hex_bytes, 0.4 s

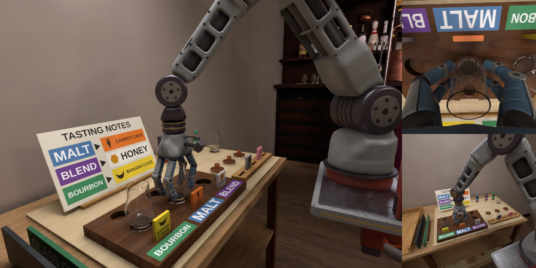R -73 263 560, -1 100 0, -54 -1 -84, 51, tips 19 -34 147, 18 34 147, -18 33 146, -18 -34 146. Base. Camera 336, -1 21 98, 100 3 0

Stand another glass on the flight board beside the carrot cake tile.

80380083A8008008008ED80271782E80095A85780094E84E8006AE85C800800800
